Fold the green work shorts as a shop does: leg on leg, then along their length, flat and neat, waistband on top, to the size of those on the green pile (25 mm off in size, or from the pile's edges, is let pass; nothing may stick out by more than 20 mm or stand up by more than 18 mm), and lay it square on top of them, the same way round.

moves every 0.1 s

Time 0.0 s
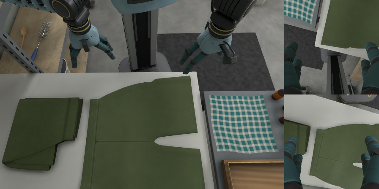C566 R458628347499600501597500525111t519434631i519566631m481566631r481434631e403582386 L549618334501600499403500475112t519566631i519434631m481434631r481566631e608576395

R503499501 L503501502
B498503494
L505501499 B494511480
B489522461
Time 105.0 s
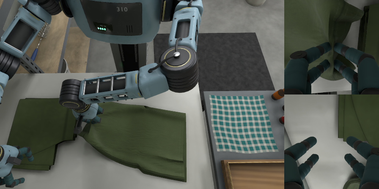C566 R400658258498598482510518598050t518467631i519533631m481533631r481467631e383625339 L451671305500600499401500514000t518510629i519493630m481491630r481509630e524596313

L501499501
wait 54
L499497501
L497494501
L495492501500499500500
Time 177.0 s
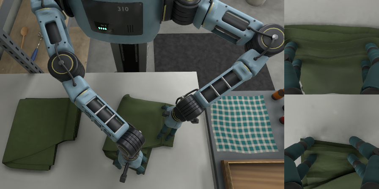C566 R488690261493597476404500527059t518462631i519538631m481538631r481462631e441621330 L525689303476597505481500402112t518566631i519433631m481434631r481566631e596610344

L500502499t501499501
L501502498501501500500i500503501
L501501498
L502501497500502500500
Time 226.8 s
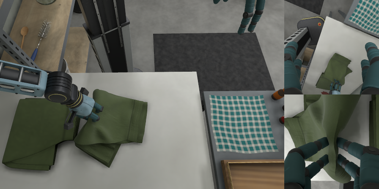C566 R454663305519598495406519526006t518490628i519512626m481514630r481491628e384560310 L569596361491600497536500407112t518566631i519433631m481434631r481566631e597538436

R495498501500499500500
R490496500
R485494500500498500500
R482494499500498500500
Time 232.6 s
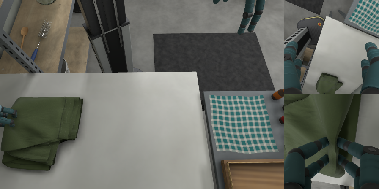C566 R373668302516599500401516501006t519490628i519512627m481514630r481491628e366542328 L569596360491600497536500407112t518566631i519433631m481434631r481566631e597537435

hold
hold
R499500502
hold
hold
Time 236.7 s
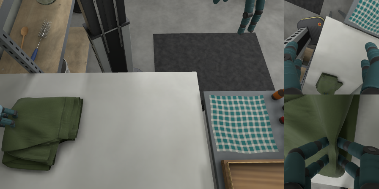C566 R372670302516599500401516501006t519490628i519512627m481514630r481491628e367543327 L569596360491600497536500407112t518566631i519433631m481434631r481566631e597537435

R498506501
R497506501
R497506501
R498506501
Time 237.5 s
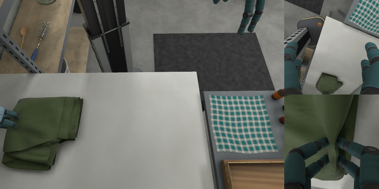C566 R371674302516599500401516501005t519490628i519512627m481514630r481491628e370547323 L569596360491600497536500407112t518566631i519433631m481434631r481566631e597537435

R498507502
R498507501e503507500
R498507502500500500500
R498507502
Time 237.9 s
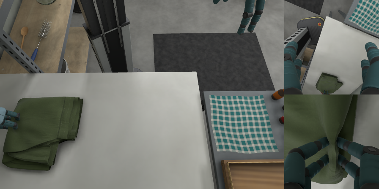C566 R370677302515599500401515501005t519490628i519512627m481514630r481491628e371549322 L569596360491600497536500407112t518566631i519433631m481434631r481566631e597538436

R498506501
R498506500
R498507501
R499507501
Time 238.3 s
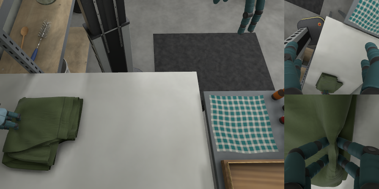C566 R369679302516599500401516501005t519490628i519512627m481514630r481491628e372552321 L569596360491600497536500407112t518566631i519433631m481434631r481566631e597538435

R499507501
R499507501
R499507502
R500507501
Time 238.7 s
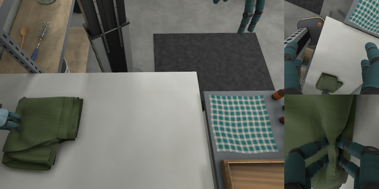C566 R369682302516599500401516501005t519491628i519512627m481514630r481491628e373554320 L569596361491600497536500407112t518566631i519433631m481434631r481566631e597538436

R500507501
R500499501
hold
hold
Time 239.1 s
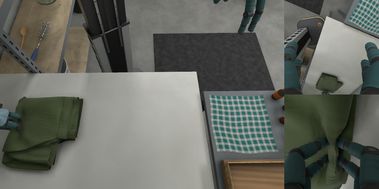C566 R369682302516599500401516501005t519491628i519512627m481514630r481491628e373554320 L570596361491599497536500407112t518566631i519433631m481434631r481566631e597538435

hold
hold
hold
R500498501t500521488i500472484m500464476r500533477
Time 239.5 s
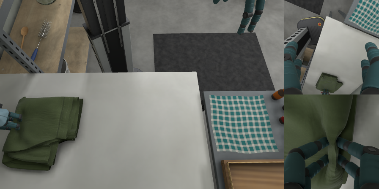C566 R369682302516599500401516501005t519491628i519512627m481514630r481491628e373554320 L569596361491600497536500407112t518566631i519433631m481434631r481566631e597538436

R500497501t500507496i500486494m500479489r500517490
R500497501t500484503i500512504m500508501r500488502
R500497501t500470503i500527505m500526502r500470503
Rt500470502i500530504m500529501r500468502
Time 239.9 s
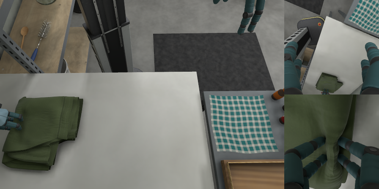C566 R369681302516599500401516501030t519476631i519522630m481522631r481480630e373553320 L569596360491600497536500407112t518566631i519433631m481434631r481566631e597538435

Rt500482500i500522501r500476500
Rt500495499i500508499m500509499r500490499
R500499501m500502500r500498500
Rt500501500m500499500r500501500
Ri500499500
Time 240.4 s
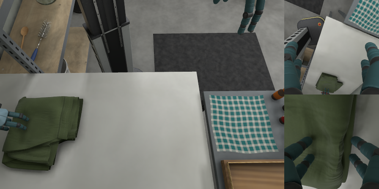C566 R369681302516599500401516501065t519459631i519541631m481541631r481459631e372553320 L569596360491600497536500407112t518566631i519433631m481434631r481566631e597538435

hold
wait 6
R500496501
R499492501
R498488501
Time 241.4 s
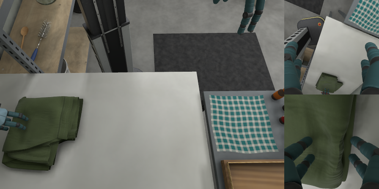C566 R369679302516599500401516501065t519459631i519540631m481541631r481459631e372552321 L569596360491600497536500407112t518566631i519433631m481434631r481566631e597538436

R497485501
R498484501
R499482501
R501481501
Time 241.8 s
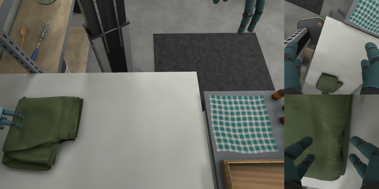C566 R368674302515599500401515501065t519459631i519540631m481541631r481459631e370547323 L569596360491600497536500407112t518566631i519433631m481434631r481566631e597538436

R502480501500500501500
R503480501500500502500
R503480502500500503500
R504482502500500503500
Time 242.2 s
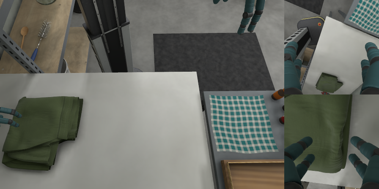C566 R369667302513599500401513501064t519459631i519540631m481541631r481459631e367542327 L569596360491600497536500407112t518566631i519433631m481434631r481566631e597538435

R504483501
R505486501500500502500
R505488501
R503492501
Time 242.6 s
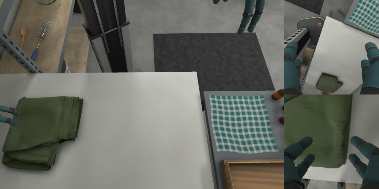C566 R371663302511599500401511501064t519459631i519540631m481541631r481459631e366537329 L569596360491600497536500407112t518566631i519433631m481434631r481566631e597538435

hold
hold
hold
R505501503
R509503504
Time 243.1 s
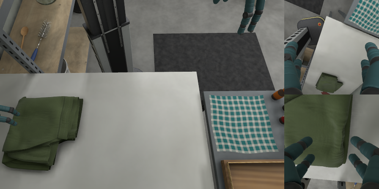C566 R371662302511599500401511501064t519460631i519540631m481541631r481459631e366536329 L569596360491600497536500407112t518566631i519433631m481434631r481566631e597538435

R514505505
R515507506
R516508506499501499500
R515510506
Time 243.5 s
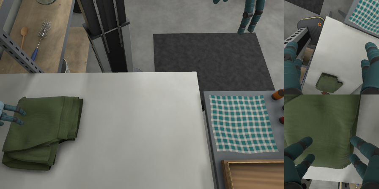C566 R376665303511599500401511501064t519459631i519540631m481541631r481459631e366538328 L569596360491600497536500407112t518566631i519433631m481434631r481566631e597538435

R513510505500500498500
R510511504
R506512504500500499500
R502513502
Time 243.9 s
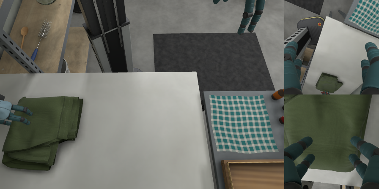C566 R380669304512599500401512502064t519459631i519540631m481541631r481459631e367541326 L569596360491600497536500407112t518566631i519433631m481434631r481566631e597538435

R499514502
R497514501
R496512501
R495510500
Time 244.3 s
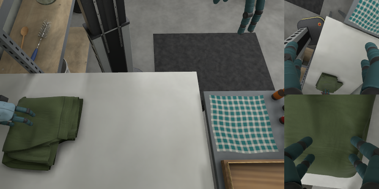C566 R379673304513599500401513502064t519459631i519540631m481541631r481459631e369545324 L569596360491600497536500407112t518566631i519433631m481434631r481566631e597538435

R494508500
R493507501
R493506501
R493505501
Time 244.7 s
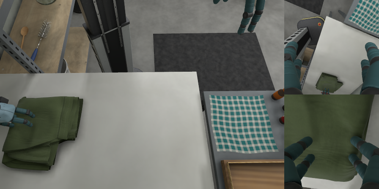C566 R377676304513599500401513502064t519459631i519540631m481541631r481459631e370547323 L569596360491600497536500407112t518566631i519433631m481434631r481566631e597538435

R493504501
R494503501
hold
hold
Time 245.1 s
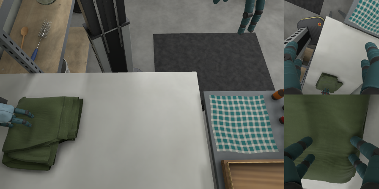C566 R375677304513599500401513502064t519459631i519540631m481541631r481459631e370548323 L569596360491600497536500407112t518566631i519433631m481434631r481566631e597538435

hold
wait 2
R499500501
R498502501
R497503502
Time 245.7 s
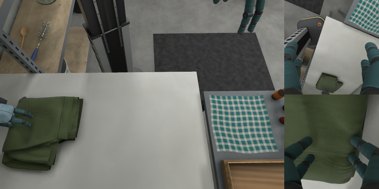C566 R375678304512599500401512502064t519459631i519540631m481541631r481459631e370549323 L569596360491600497536500407112t518566631i519433631m481434631r481566631e597538435

R497504502500499499500
R498504501
R499505501
R499505501
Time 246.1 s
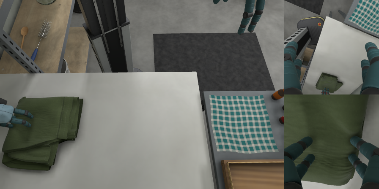C566 R374679304513599500401513501064t519459631i519540631m481540631r481459631e371550322 L569596360491600497536500407112t518566631i519433631m481434631r481566631e597538435

R500505501i500501500
R500505501
R501503501
hold
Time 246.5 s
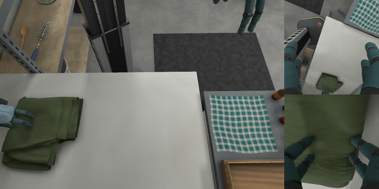C566 R374680304513599500401513501065t519459631i519541631m481541631r481459631e371552322 L569596361491600497536500407112t518566631i519433631m481434631r481566631e597538435

hold
hold
R502502500
Ri500499501
R502503501
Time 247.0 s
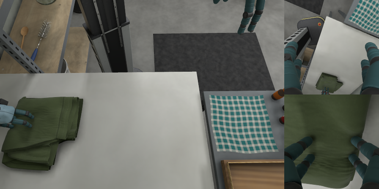C566 R374681304513599500401513501065t519459631i519541631m481541631r481459631e371552322 L569596361491600497536500407112t518566631i519433631m481434631r481566631e597538435

hold
hold
R502503500i500499500
Rm500499501
hold
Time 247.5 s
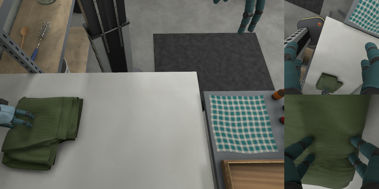C566 R374681304512599499401512501065t519459631i519541631m481541631r481459631e371552322 L570596361491600497536500407112t518566631i519433631m481434631r481566631e597538435

hold
R503503500m500500501
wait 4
R503503500m500501500
hold
hold
hold
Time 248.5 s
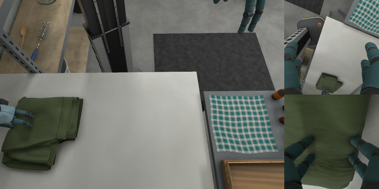C566 R374681304512599499401512501064t519459631i519540631m481540631r481459631e371553322 L570596361491599497536500407112t518566631i519433631m481434631r481566631e597538435

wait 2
Ri500500501
R503500500
R503496501
R503491501m500502501
R503486500
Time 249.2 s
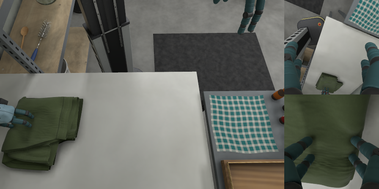C566 R374680305512599500401512501065t519459631i519541632m481541631r481459631e371551322 L569596360491600497536500407112t518566631i519433631m481434631r481566631e597538435

R502482500
R501481501m500499500
R501483499i500500499
R502485494
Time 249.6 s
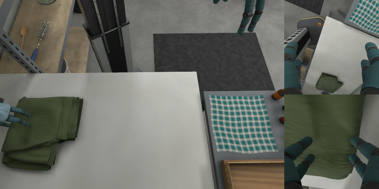C566 R374674304513599500401513501064t519459631i519540631m481541632r481459631e369546324 L569596361491600497536500407112t518566631i519433631m481434631r481566631e597538435

R503488486
R503489477
R504492470501501499500
R504493466
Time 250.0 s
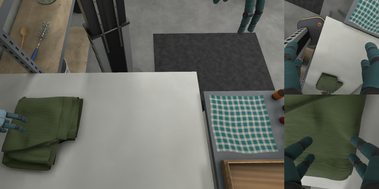C566 R375671296514599500401514501065t519459631i519541631m481541632r481459631e369544324 L569596360491600497536500407112t518566631i519433631m481434631r481566631e597538435

R505495466
R504497468
R503498475
hold
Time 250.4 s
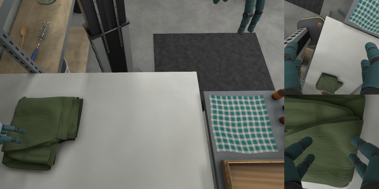C566 R376670286514599501401514502065t519459631i519541631m481541632r481459631e371547322 L569596360491600497536500407112t518566631i519433631m481434631r481566631e597538436

R501499495
hold
hold
hold
R500503502
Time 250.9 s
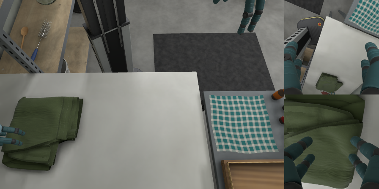C566 R376670285514599500401514502065t519459631i519541631m481541632r481459631e371548321 L569596361491600497536500407112t518566631i519433631m481434631r481566631e597538436

R501506502
R501508502499499500500
R500508501
R500508501
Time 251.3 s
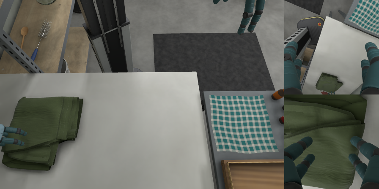C566 R376672285514599500401514501065t519459631i519541631m481541632r481459631e372550321 L569596360491600497536500407112t518566631i519433631m481434631r481566631e597538436

R499507501499500501500
R498507501
R497507501
R497508502500500500500
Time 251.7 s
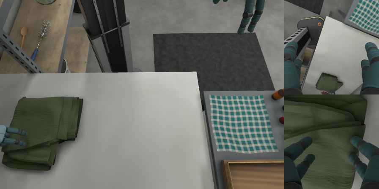C566 R376675285513599499401513501065t519459631i519541631m481541632r481459631e373552320 L569596360491600497536500407112t518566631i519433631m481434631r481566631e597538436

R497507501
R497507501
R498506501
R497505501
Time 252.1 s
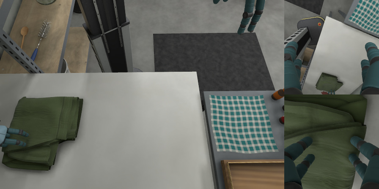C566 R375677285514599500401514501064t519459631i519540631m481541632r481459631e374554319 L569596360491600497536500407112t518566631i519433631m481434631r481566631e597538436

R498504501
R498504501m500500499
R499504501
hold
